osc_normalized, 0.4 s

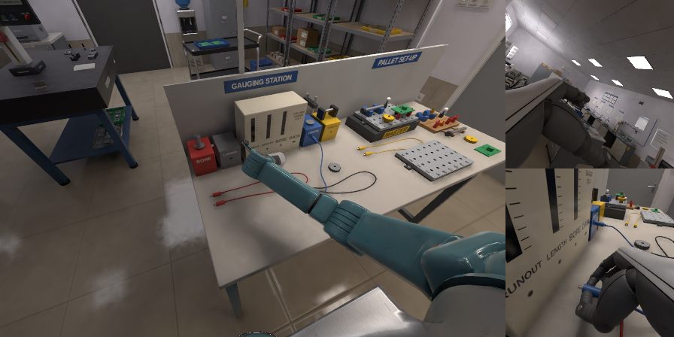R 621 -300 17, 58 -3 -81, -2 -100 2, 2, tips 19 34 106, 19 56 110, 6 46 62. L 142 417 633, 99 12 -4, 10 -92 -37, 96, tips 15 12 123, 21 -106 124, 4 -106 125. Base. Head -22 45. Camera 134 -31 543, 66 -27 -71, -38 -93 0

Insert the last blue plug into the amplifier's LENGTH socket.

[-0.003, 0.003, -0.098, 0.008, 0.007, 0.016, 1.00, -0.001, -0.047, 0.031, -0.012, 0.069, 0.053, 0.000, 0.000, 0.000, 0.000, 0.000, 0.000, 0.000, 0.000, 0.000, -1.00, 0.000, 0.000, 0.000, 0.000, 0.000, 0.000, 0.000, 0.000, 0.000, 0.000, 0.000, 0.000, 0.000, 0.000]
